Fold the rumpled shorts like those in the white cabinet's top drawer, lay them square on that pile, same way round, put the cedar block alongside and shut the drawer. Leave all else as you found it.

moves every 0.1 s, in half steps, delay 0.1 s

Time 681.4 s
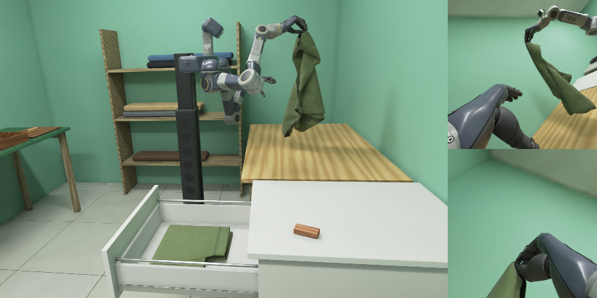C518 R602475664588542523541409511000t515538625i520552626m503551626r488547622l472549609e529532595 L571560764552562441460579547096t515512623i521395624m504394626r488393622l473396603e509609772

Re557558556
R499498502e558552568
Re553548572
Re546544575
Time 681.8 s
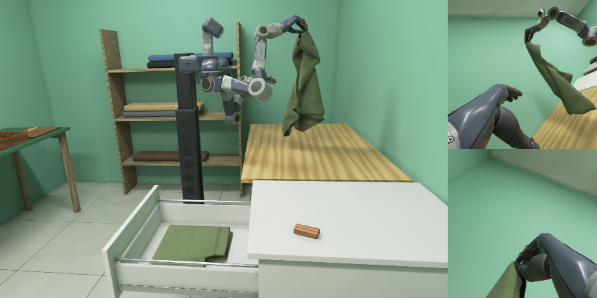C518 R602475664587542524541409511000t515538625i520552626m503551626r488547622l472549609e543545610 L571560764552562441460578547096t515512623i521395624m504394626r488393622l473396603e509609772

Re542538580
Re539534588
Re534528589
R497498501500500500500e527518589
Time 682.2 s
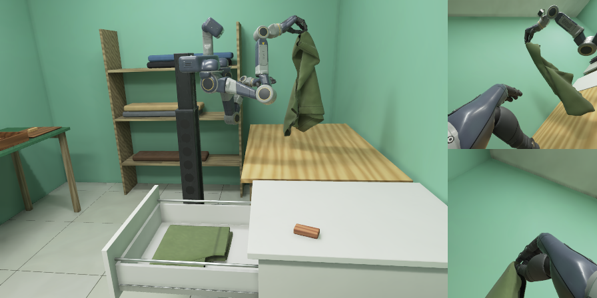C518 R602475664587542524541409511000t515538625i520552626m503551626r488547622l472549609e551552629 L571560764552562441460578547096t515512623i521395624m504394626r488393622l473396603e509609772

Re521512591
Re515506585 Lt500490502i500504501m500504500r500504500l500503502
R497498501500502500500e508502553 L498500499497498501500t500489502i500511501m500512500r500512500l500509505
R499496502500504500500e503500518 L500502496496496502500i500514501l500509505
